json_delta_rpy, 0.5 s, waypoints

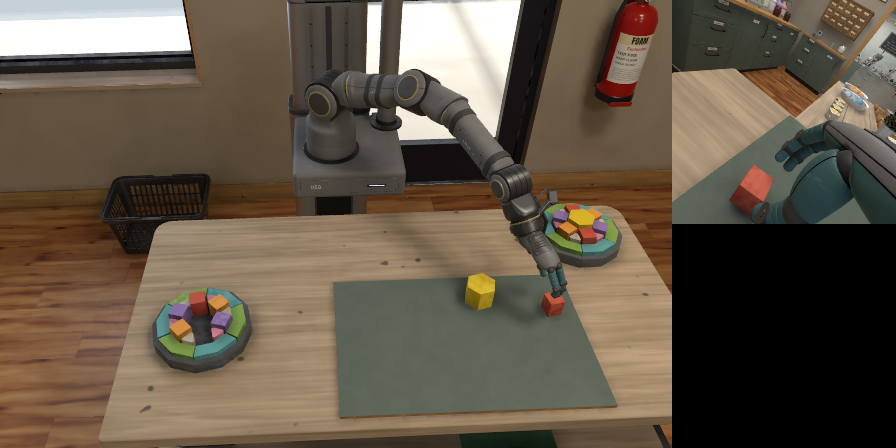R 589 426 84, 1 28 -96, 98 17 6, 44, tips 12 11 104, 20 68 105, 5 68 106. Base. Camera 1419 -23 974, -75 2 -66, 3 100 -1

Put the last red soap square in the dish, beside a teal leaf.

{"arm": {"position": {"x": 9.8, "y": 9.7, "z": -13.6}, "rotation": {"roll": 0.3, "pitch": -0.1, "yaw": -0.2}, "grip": 0.56, "thumb": {"thumb_x": 0.1, "thumb_y": 0.1, "thumb_z": 0.0}, "index": {"index_x": 0.0, "index_y": -0.2, "index_z": 0.0}}}
